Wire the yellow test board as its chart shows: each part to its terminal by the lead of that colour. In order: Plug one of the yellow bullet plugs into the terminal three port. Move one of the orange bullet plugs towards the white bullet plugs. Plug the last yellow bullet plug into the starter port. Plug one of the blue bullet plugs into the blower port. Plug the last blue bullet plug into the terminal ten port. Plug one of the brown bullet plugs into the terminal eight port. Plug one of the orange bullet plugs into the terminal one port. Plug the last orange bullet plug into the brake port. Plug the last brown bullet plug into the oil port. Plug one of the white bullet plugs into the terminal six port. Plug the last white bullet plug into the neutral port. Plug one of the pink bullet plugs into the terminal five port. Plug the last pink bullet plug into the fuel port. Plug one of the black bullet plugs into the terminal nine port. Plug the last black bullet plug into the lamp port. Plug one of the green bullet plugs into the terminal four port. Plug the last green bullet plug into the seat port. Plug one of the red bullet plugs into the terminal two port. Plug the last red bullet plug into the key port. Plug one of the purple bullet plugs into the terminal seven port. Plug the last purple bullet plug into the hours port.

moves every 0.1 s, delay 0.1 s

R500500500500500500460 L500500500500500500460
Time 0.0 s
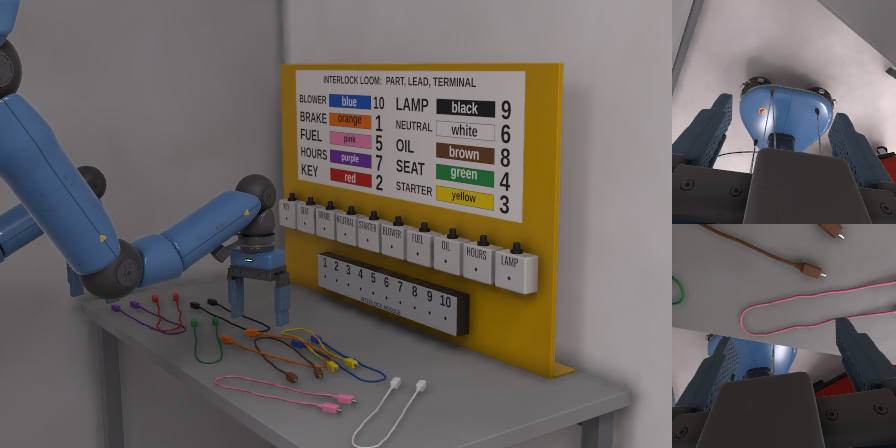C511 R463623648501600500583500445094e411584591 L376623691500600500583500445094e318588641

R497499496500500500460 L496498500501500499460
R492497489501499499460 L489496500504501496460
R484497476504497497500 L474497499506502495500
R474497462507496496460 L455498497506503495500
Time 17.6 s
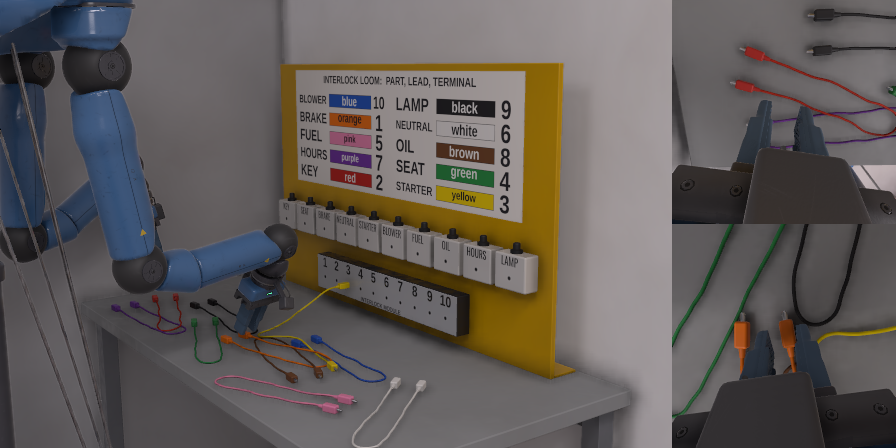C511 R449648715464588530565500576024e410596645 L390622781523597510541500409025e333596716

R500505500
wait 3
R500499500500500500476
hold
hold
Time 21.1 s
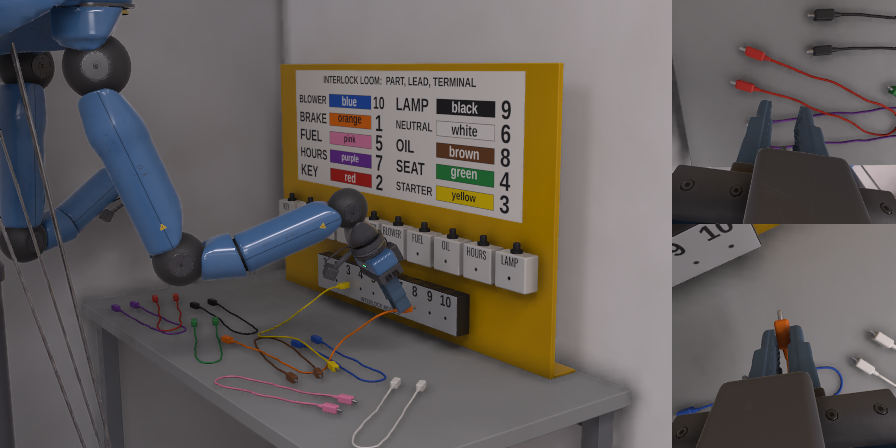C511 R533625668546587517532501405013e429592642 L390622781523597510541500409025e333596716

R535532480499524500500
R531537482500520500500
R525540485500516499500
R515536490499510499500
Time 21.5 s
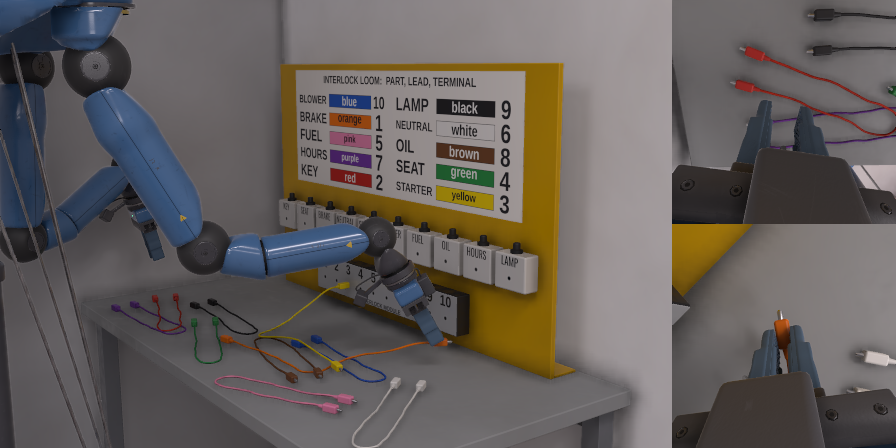C511 R548640659549587500499501400013e440587643 L390622781523597510541500409025e333596716

R506527495
R500516499500500500500
hold
R499501501
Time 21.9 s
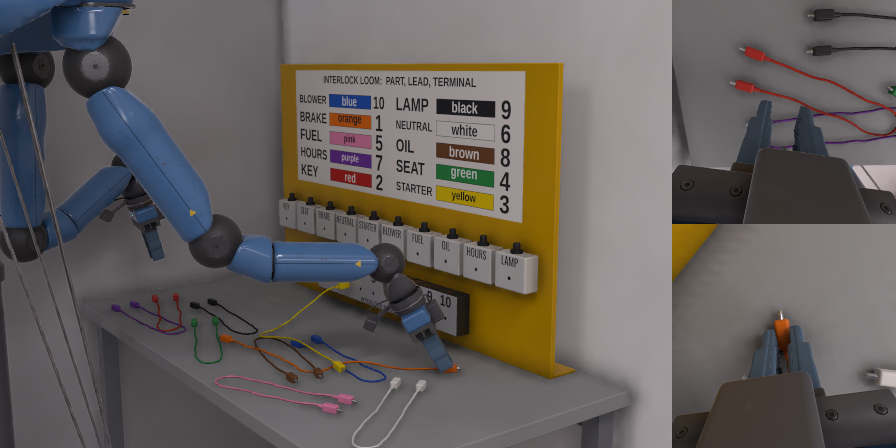C511 R551650657550587497493500400013e445584644 L390622781523597510541500409025e333596716

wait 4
R500501500
hold
hold
R500501500500500500511
hold
hold
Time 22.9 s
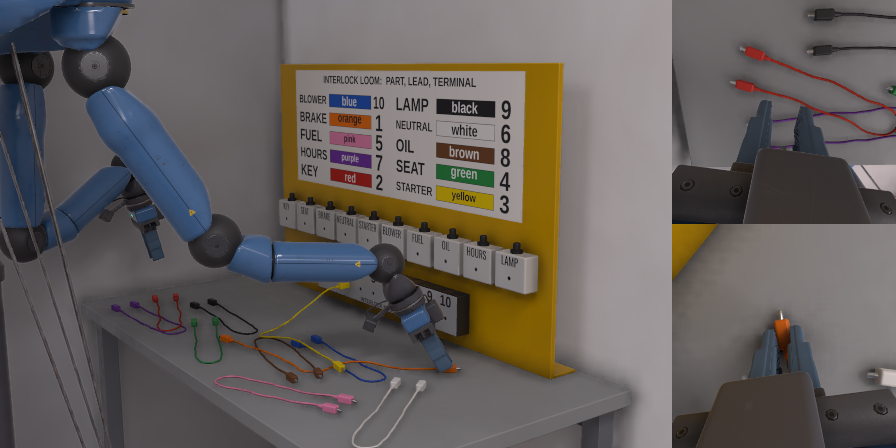C511 R551650658550587497493500400013e445584644 L390622781523597510541500409025e333596716

hold
hold
hold
R500494500
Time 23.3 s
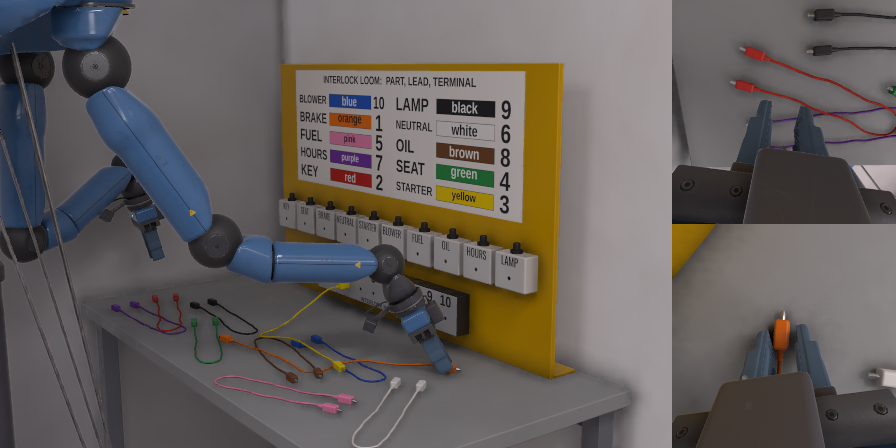C511 R551650658550587497493500400024e445584644 L390622781523597510541500409025e333596716

R500485500
R496473500500504500500
R488460501500510501500
R474460502500518501500
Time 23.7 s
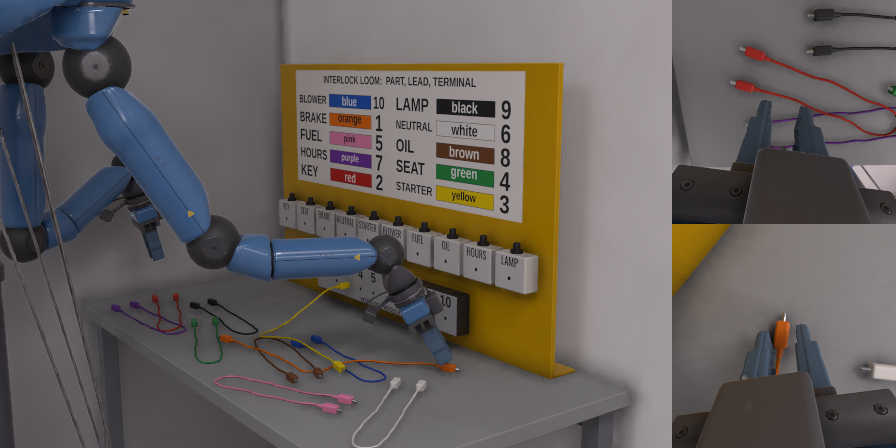C511 R550644658550587496491500400024e443585644 L390622781523597510541500409025e333596716

R455474503500525501500
R443486504500530501500
R440491505500533501500
R440492505500534501500
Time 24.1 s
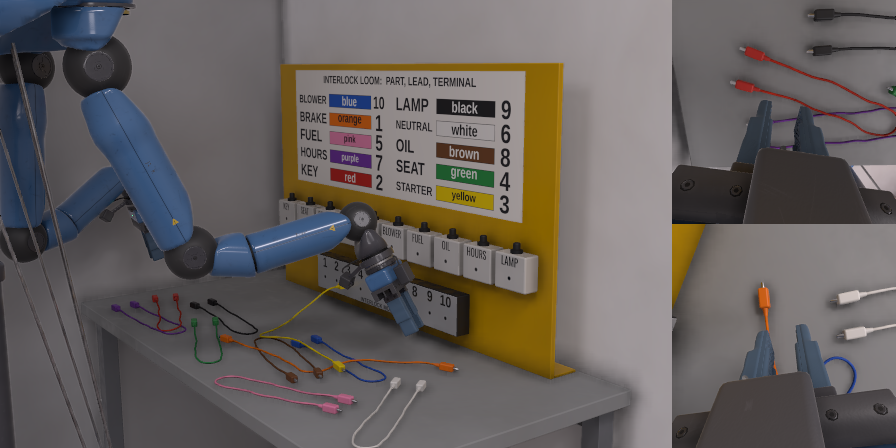C511 R533631659544587480457501410024e432590646 L390622781523597510541500409025e333596716

R440494505500534502500
R446505504500530502500
R459524503500525501500
R474532502500518501500
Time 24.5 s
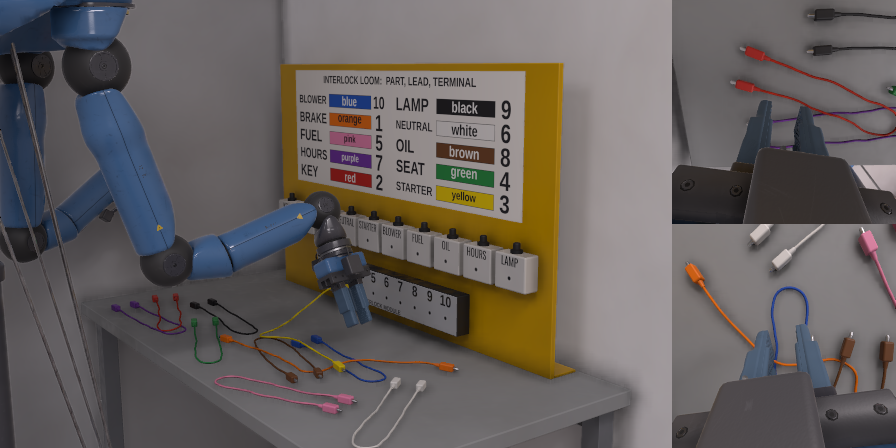C511 R507630661529588463420500440024e421593647 L390622781523597510541500409025e333596716

R489529501
R498519500500502500500
R500508500
hold
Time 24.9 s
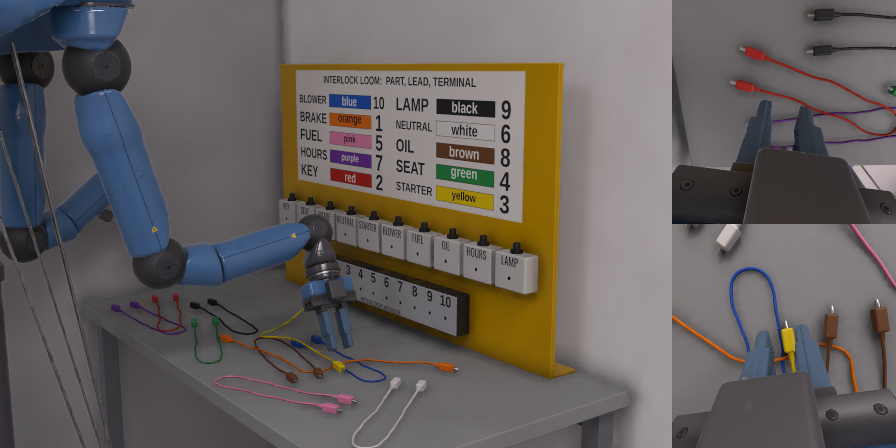C511 R501642661522588458411500454024e419594646 L390622781523597510541500409025e333596716

hold
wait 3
R500499500
hold
hold
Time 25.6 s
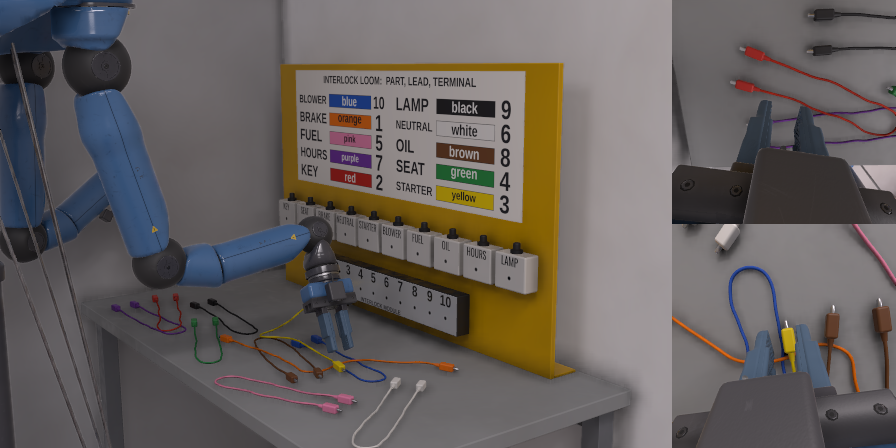C511 R501642662522588458411500454024e419594646 L390622781523597510541500409025e333596716

hold
R498507502503500502500
R496514504506500503500
R497516503506500503500
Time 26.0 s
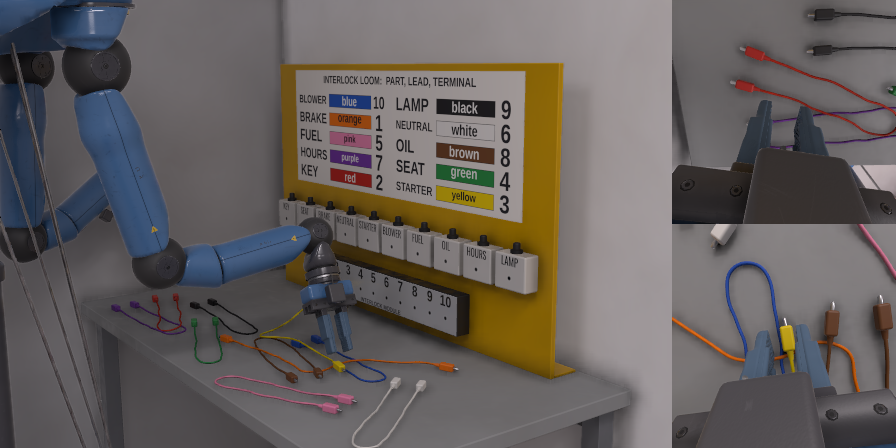C511 R500644662520590461411500454024e419594646 L390622781523597510541500409025e333596716

R499515501504500502500
R500509501502500501500
hold
R500500500
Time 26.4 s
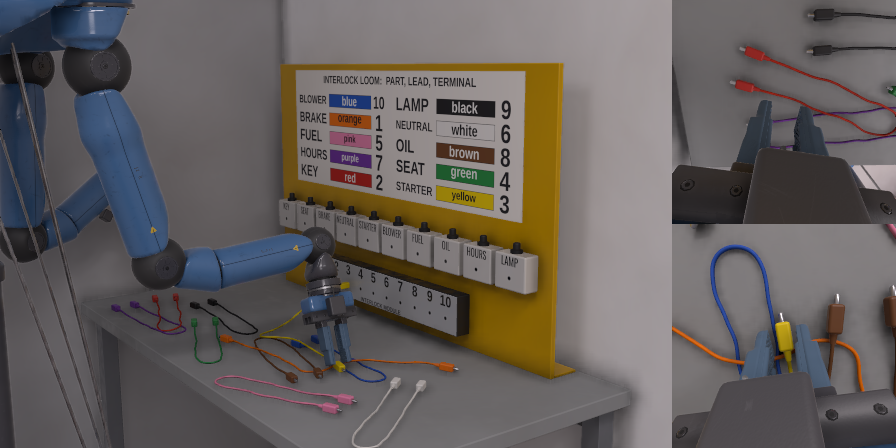C511 R500649663518592466411500454024e419594645 L390622781523597510541500409025e333596716

hold
R500500500500500500476
hold
hold
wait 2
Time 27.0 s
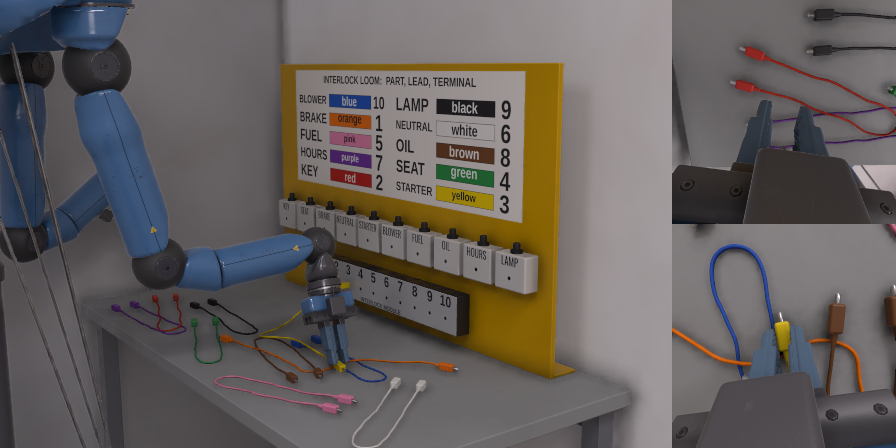C511 R500649663518592466411500454013e419594645 L390622781523597510541500409025e333596716

hold
R499498499
R499490499
R500479500
R501461501500498500500
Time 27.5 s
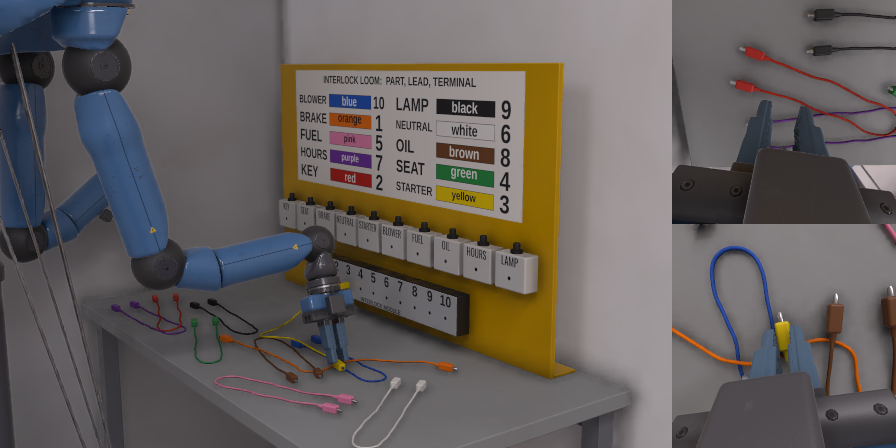C511 R499647663518592466411500454013e418594645 L390622781523597510541500409025e333596716

R501446501500495500500
R501439505499487500500
R500441512499479500500
R499456530498472499500
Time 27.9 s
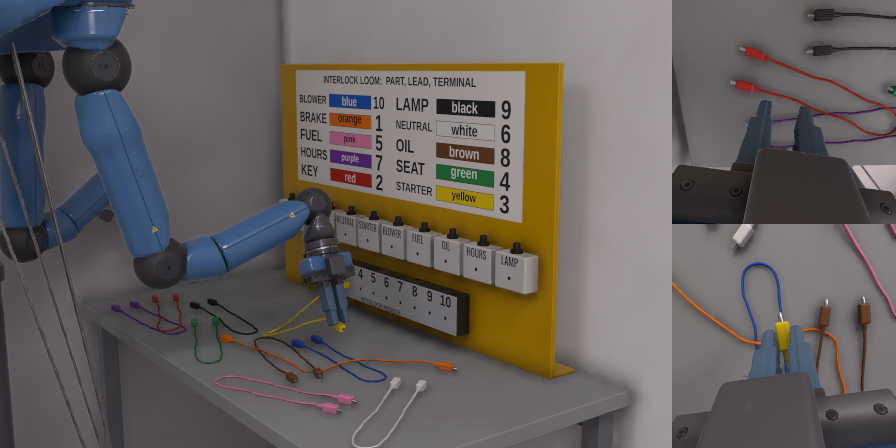C511 R500626664522592468417501445013e420594646 L390622781523597510541500409025e333596716

R498472547498468499500
R497484556499466499500
R496490558500465499500
R495492558500464498500
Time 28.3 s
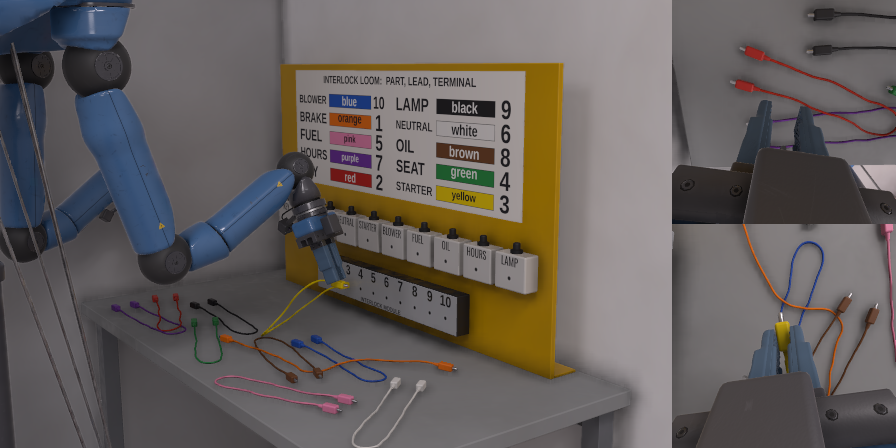C511 R499612682536591479450500413013e421593651 L390622781523597510541500409025e333596716

R495493557500464498500
R494493558501464498500
R494493559501465498500
R497492561501467499500
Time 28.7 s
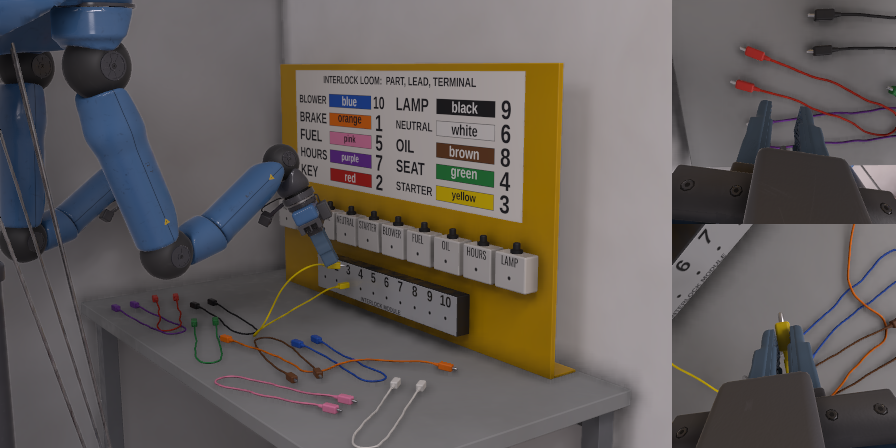C511 R497608707544590501503500400013e421592656 L390622781523597510541500409025e333596716

R501493562501469499500
R516495556501474499500
R530497546501480499500
R530499530501489500500
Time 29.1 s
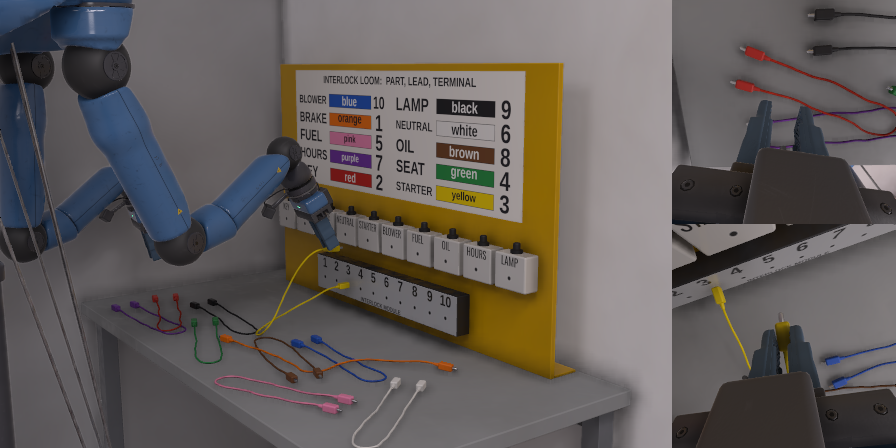C511 R498605734541589521547499412013e427586667 L390622781523597510541500409025e333596716

R522500516501496500500
R512499506
hold
hold
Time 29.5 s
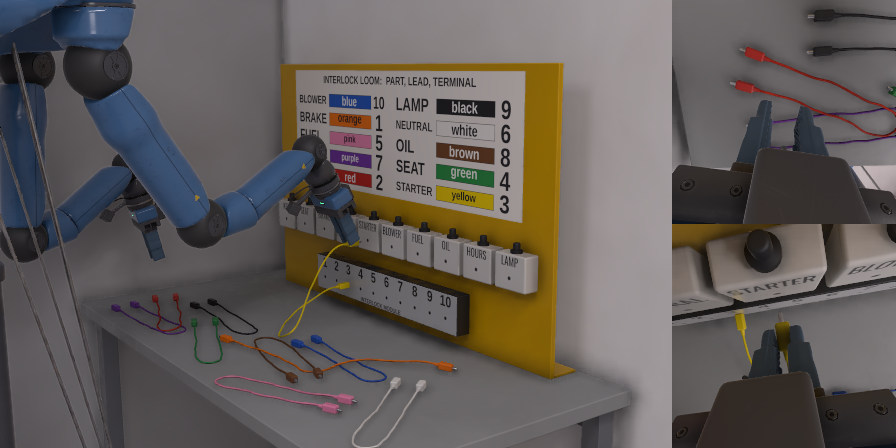C511 R508605743539589526556500417013e434581673 L391622781523597510541500409025e333596716

hold
R506500503
R511500506
R511500506
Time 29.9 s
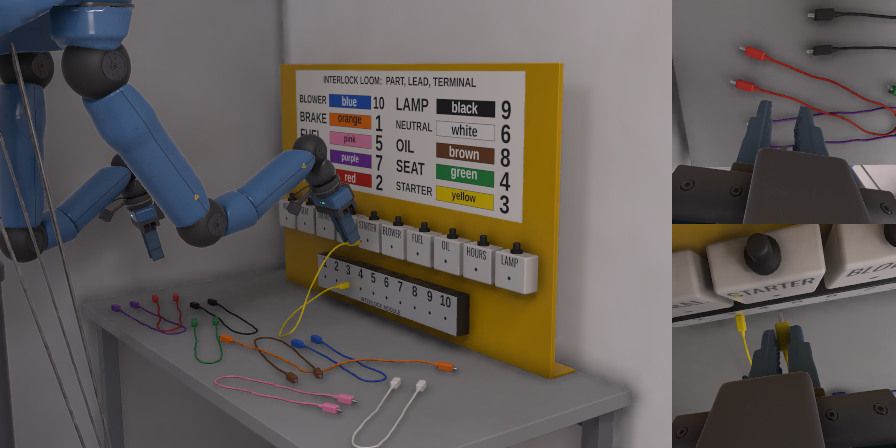C511 R509605743539588526556500417013e435580673 L390622781523597510541500409025e333596716

R509500506
R509499507
R513499508
R514500508
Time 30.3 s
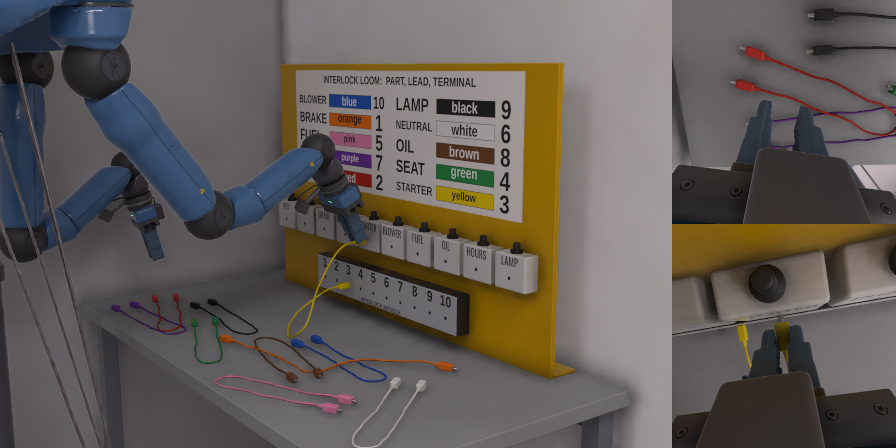C511 R512605746538589525556500417013e438577676 L390622781523597510541500409025e333596716

R513500507
R512500506
hold
R507500502
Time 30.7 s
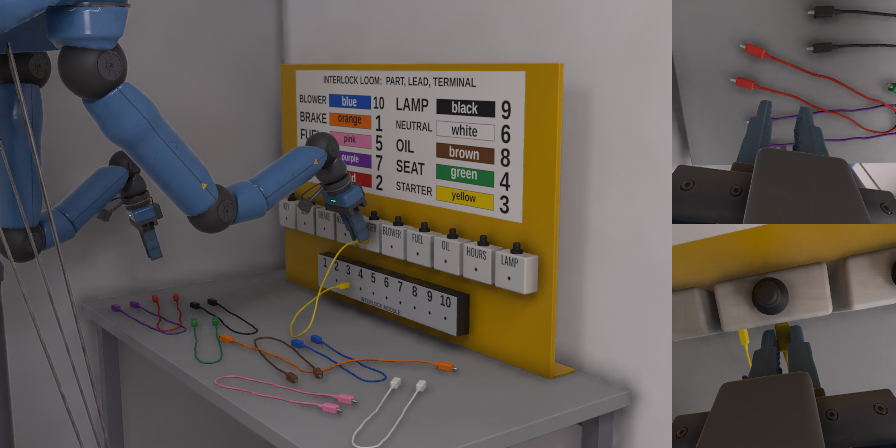C511 R514605747537590525556500417013e440575678 L389621781524597511541500409025e333596716

R502500499
R501500499
R501499499
hold
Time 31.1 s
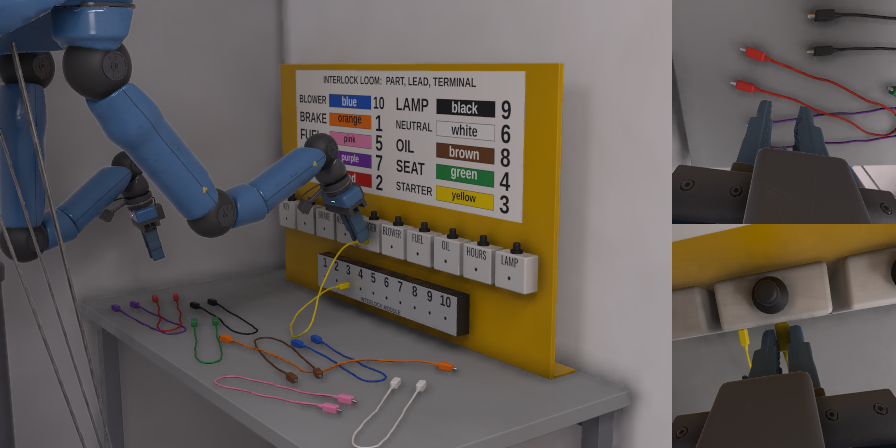C511 R514605747538589526556500417013e439577676 L391622782523597510541500409025e333596716

hold
R502499499500500499511
hold
R501499499
hold
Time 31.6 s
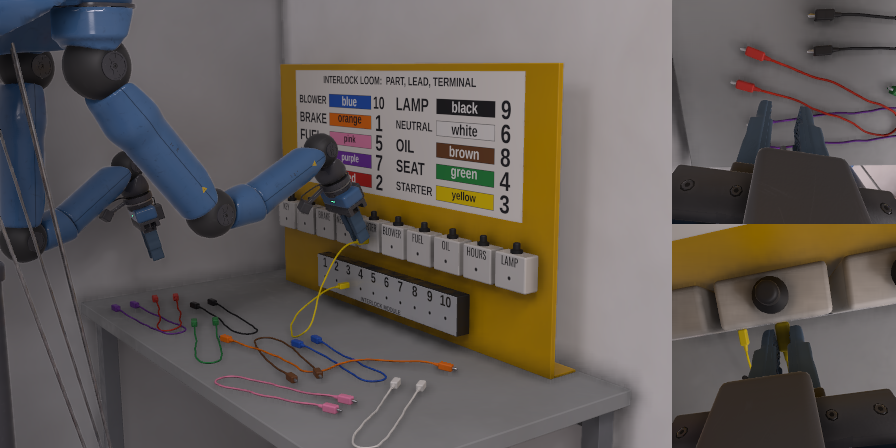C511 R514605747538589526556500417013e439577676 L390622781523597510541500409025e333596716

hold
hold
R499499499
R493495497
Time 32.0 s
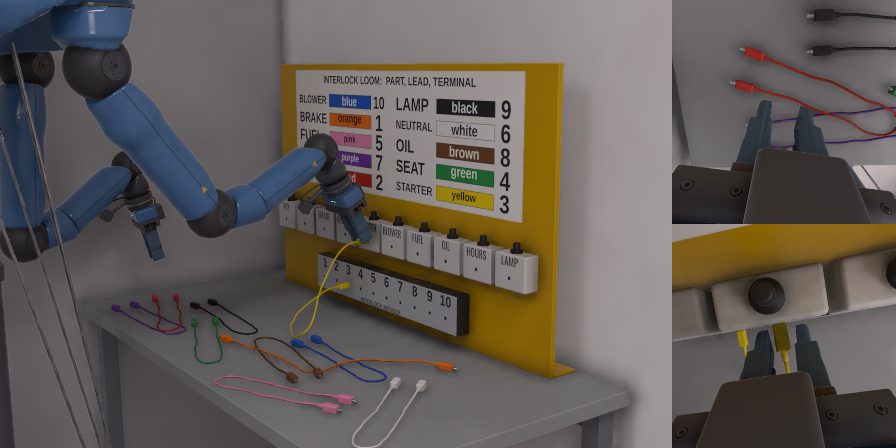C511 R514605746539589526556500417024e439577676 L391622781523597510541500409025e333596716

R486488492500499500500
R475479484500494500500
R466475477500487500500
R466491470500477501500
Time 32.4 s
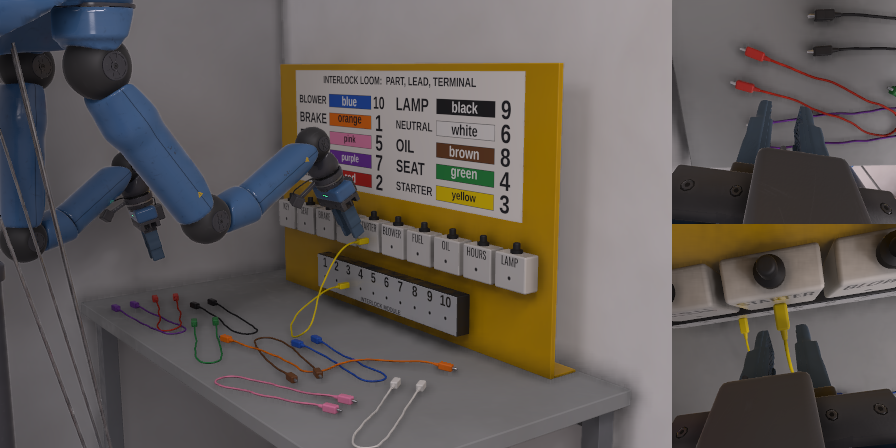C511 R508600743538588527559500419024e435580673 L390622781523597510541500409025e333596716

R470511466500469501500
R476524466500466500500
R480528468500464500500
R481528470500463501500
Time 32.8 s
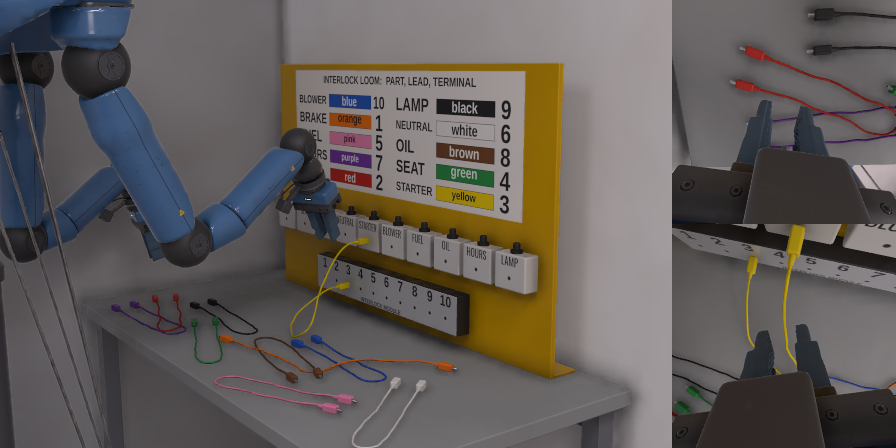C511 R494602729523588540587500451024e428588660 L390622781523597510541500409025e333596716

R481527471500463501500
R481528470500463500500
R481529469500463500500
R481530468500463500500
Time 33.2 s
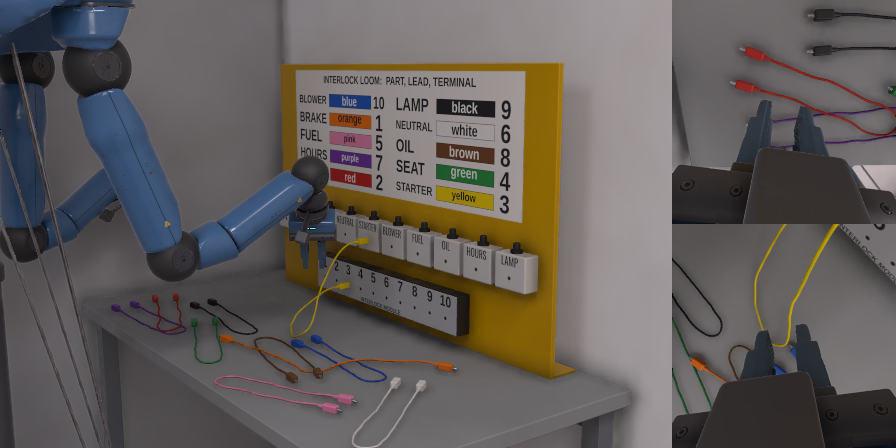C511 R486614715498589546600500505024e424592650 L390622781523597510541500409025e333596716

R482533468500465500500
R486541476500470500500
R491546485500475500500
R495537492500485500500
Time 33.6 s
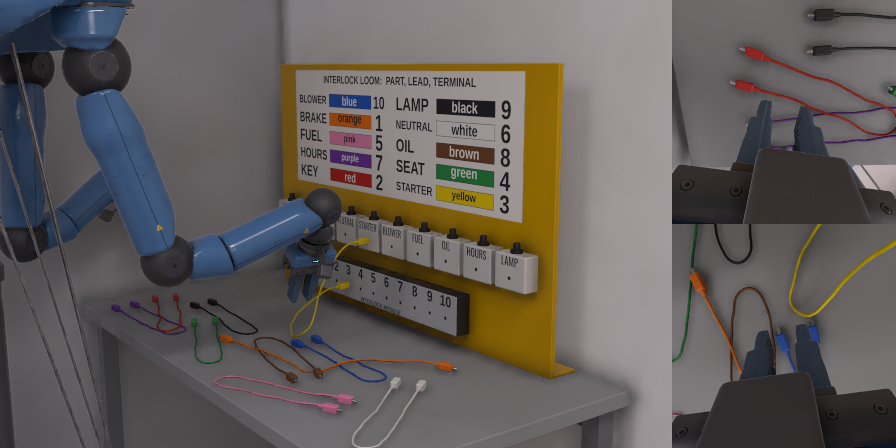C511 R478630703475588539584500554024e423593646 L390622781523597510541500409025e333596716

R499524498
R500512500
hold
hold
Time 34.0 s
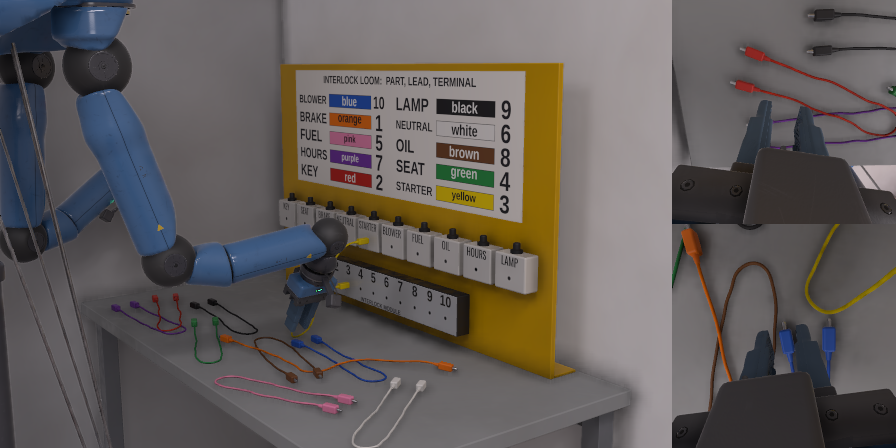C511 R477642701469588536576500565024e423593646 L390622781523597510541500409025e333596716

hold
R502502498500499500500
R504506496
R504512495499499499500
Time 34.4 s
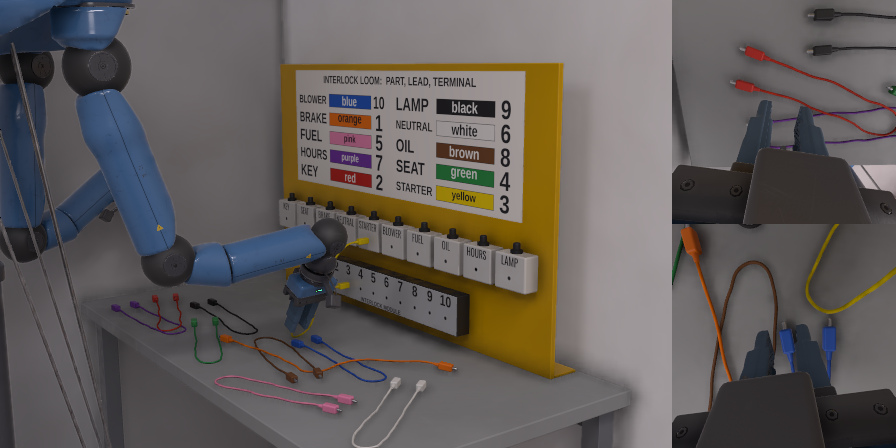C511 R478642700469588535576500565024e423593646 L390622781523597510541500409025e333596716

R503517496499498499500
R501515498
R500510500
R500505500
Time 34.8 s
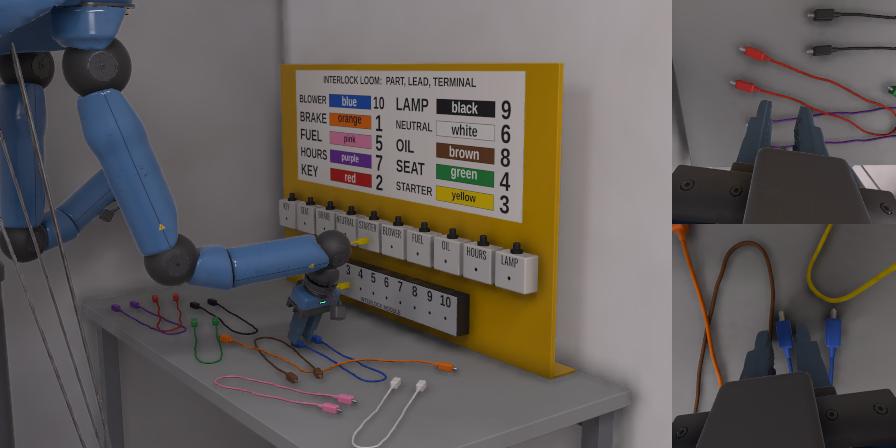C511 R479649699469589534574500567024e424592646 L390622781523597510541500409025e333596716

hold
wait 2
R500500500500500500476
hold
hold
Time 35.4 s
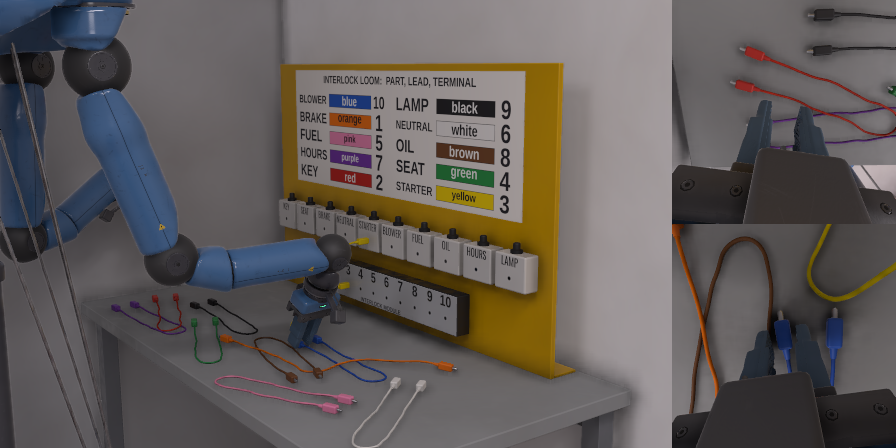C511 R479650699469589534575500567024e424592646 L390622781523597510541500409025e333596716

hold
hold
hold
R499496504
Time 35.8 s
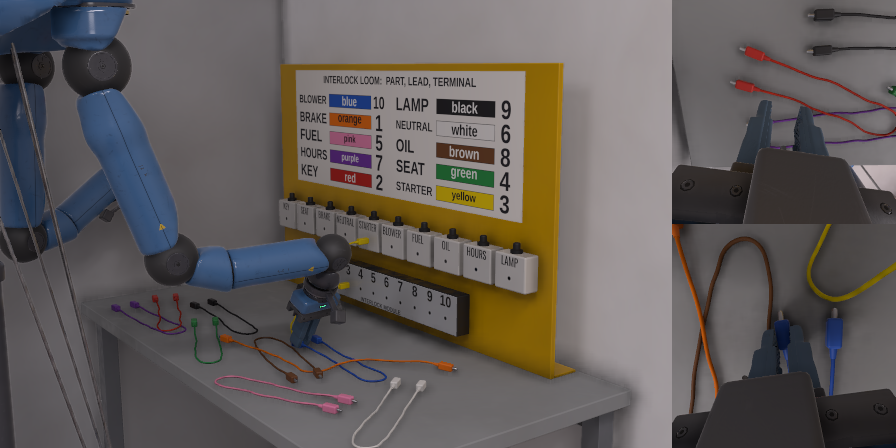C511 R479650699469589534575500567013e424592646 L390622781523597510541500409025e333596716

R498491510
R496482521
R493472534
R491465543
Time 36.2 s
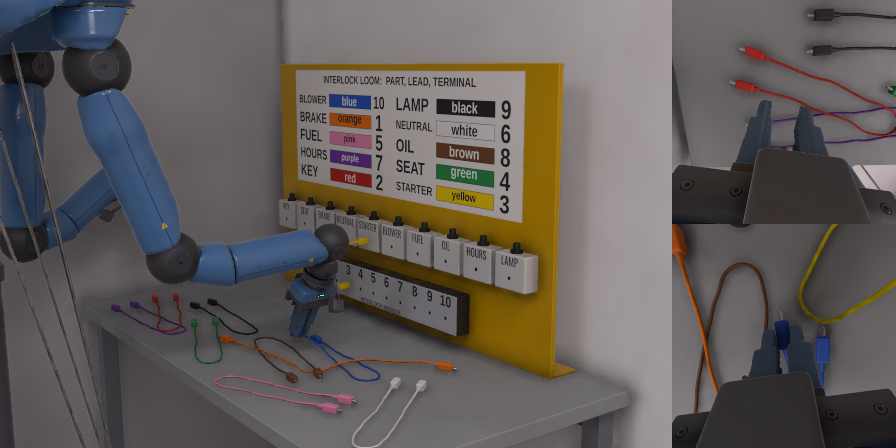C511 R478644706469589534575500567013e425592648 L390622781523597510541500409025e333596716

R491462548
R492461549500504500500
R493461549500511500500
R493462547501518501500
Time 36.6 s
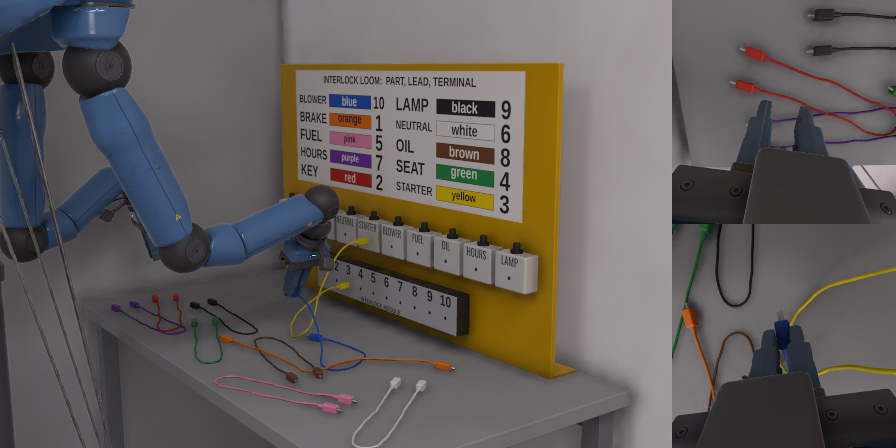C511 R474627727472589535578500563013e428589657 L390622781523597510541500409025e333596716

R494463546501524500500
R496463544500529500500
R500462540500531500500
R511468521501532500500
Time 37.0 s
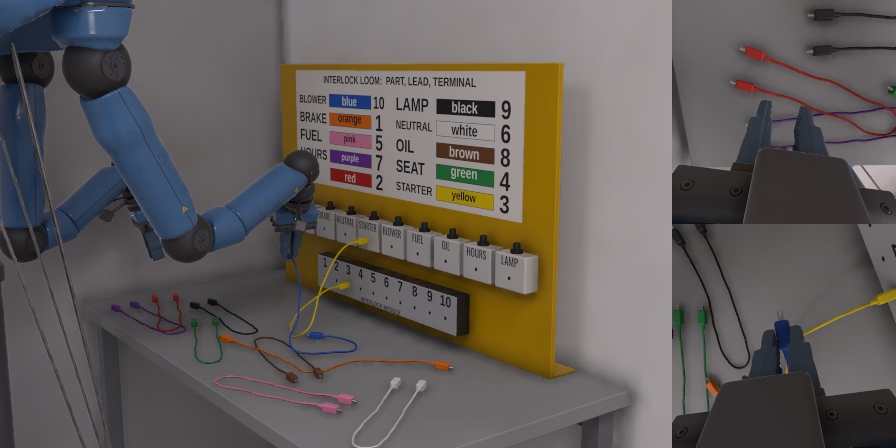C511 R472611747487589543596500529013e429586665 L390622781523597510541500409025e333596716

R526477493501533500500
R535488471501534501500
R537496460500534500500
R536500456500533500500
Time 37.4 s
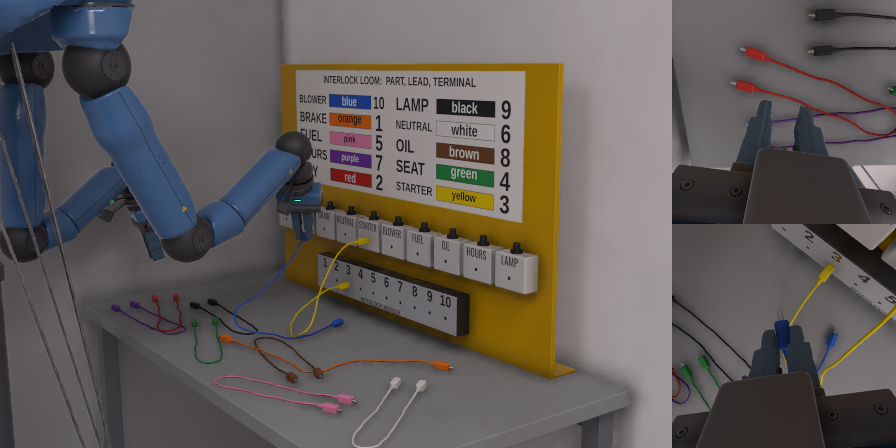C511 R483602742510588546598501478013e428586666 L390622781523597510541500409025e333596716

R535503455500533500500
R536505455499531500500
R539507456499529500500
R542507473499525500500
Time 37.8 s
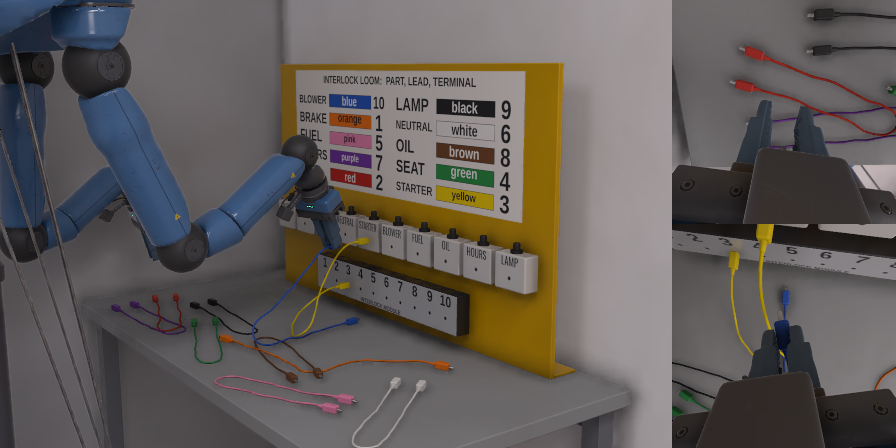C511 R500603722530588536576501435013e427589658 L390622781523597510541500409025e333596716

R547504500499521499500
R543501516500514499500
R529500518500506500500
R515500512
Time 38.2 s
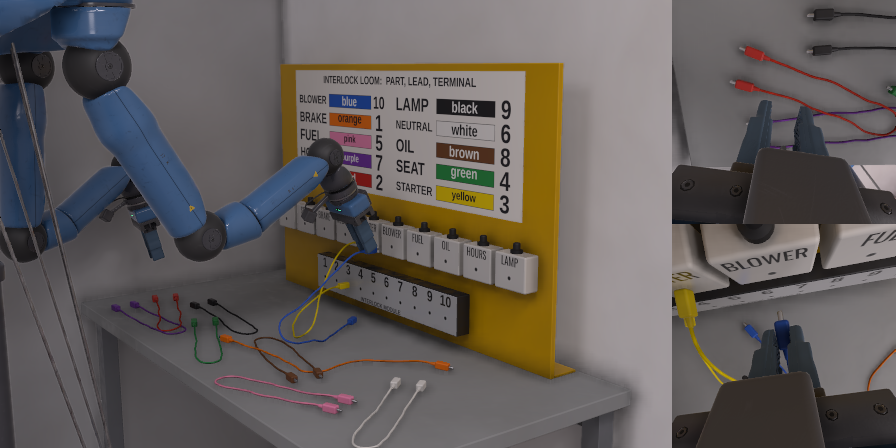C511 R518605722538589526556501417013e435585662 L391622781523597510541500409025e333596716

R505499505
hold
hold
hold
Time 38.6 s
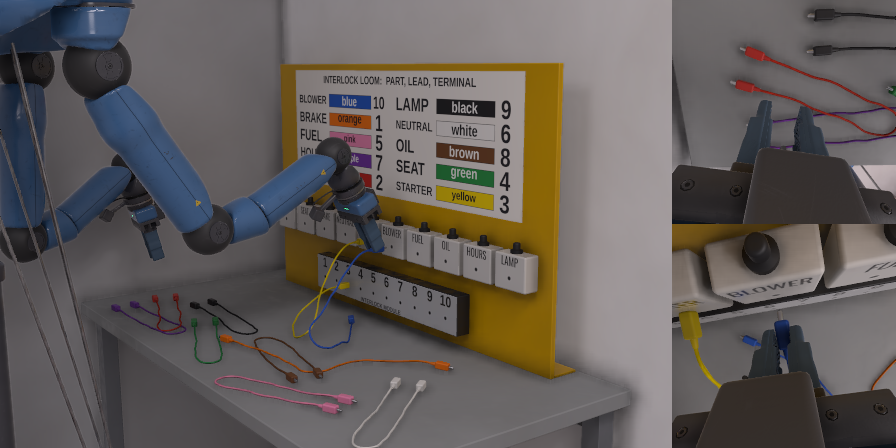C511 R521605724538589526556500417013e439582664 L390622781523597510541500409025e333596716

hold
hold
R500500501
R500500501
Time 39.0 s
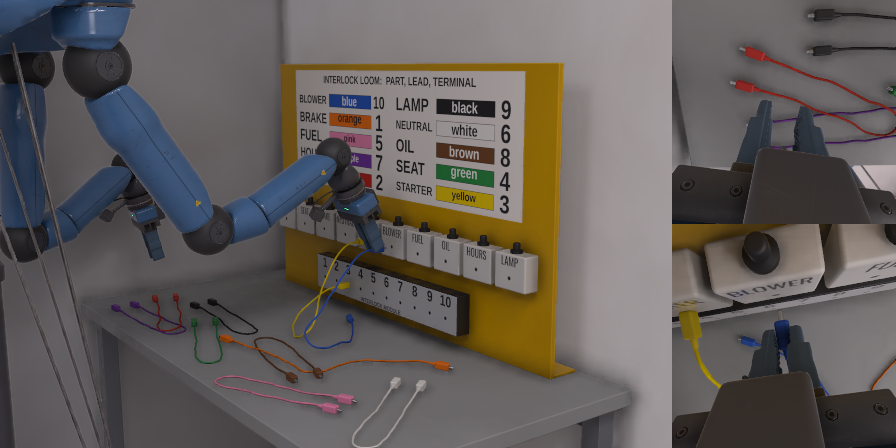C511 R521605724538589526556500417013e439582664 L390622781523597510541500409025e333596716

hold
hold
hold
R501500500500500499500
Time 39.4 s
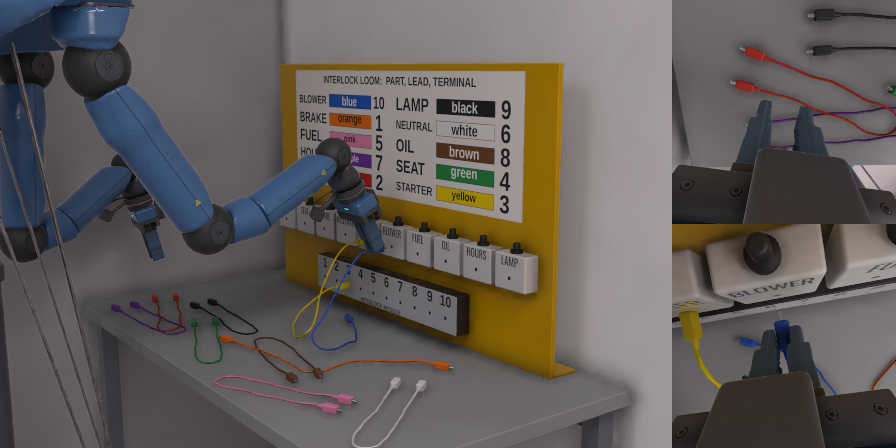C511 R521605724538589526556500417013e439582664 L390622781523597510541500409025e333596716

R505500503
R509500505501500499500
R510500506
R509500506
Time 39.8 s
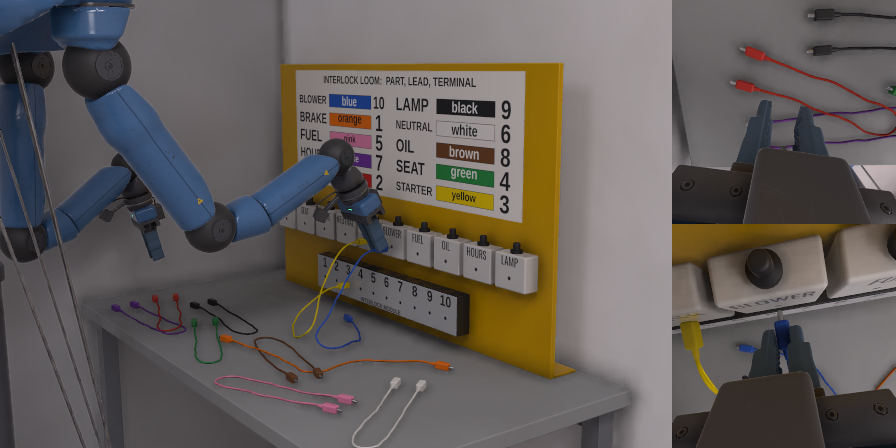C511 R523606726539588527556500417013e440581665 L390622781523597510541500409025e333596716

R510499507
R514500509
R515501509
R514501508
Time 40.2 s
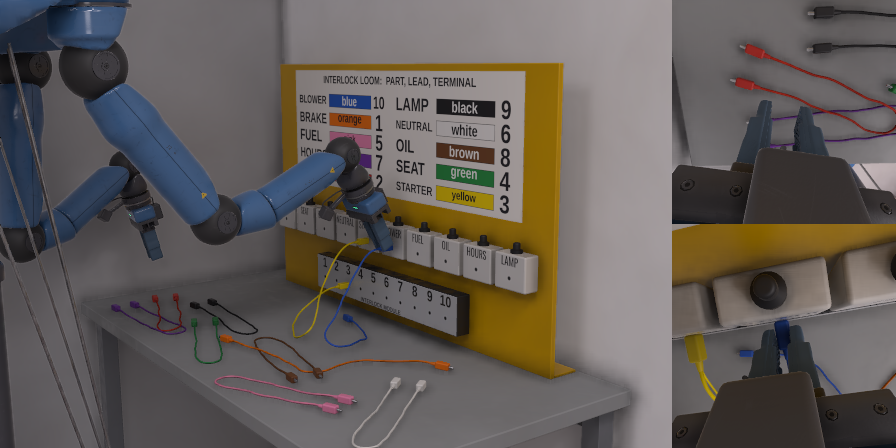C511 R526605728538589526556500417013e443578667 L390621781524597511541500409025e333596716

hold
R513501506
R508501503
R503501500
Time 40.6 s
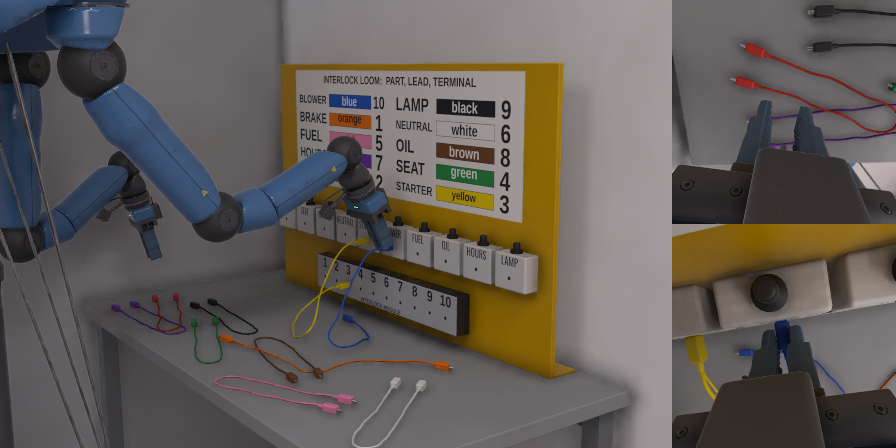C511 R526605728538589526556501417013e444577668 L389621781524597511541500409025e333596716

R502501500
hold
hold
hold
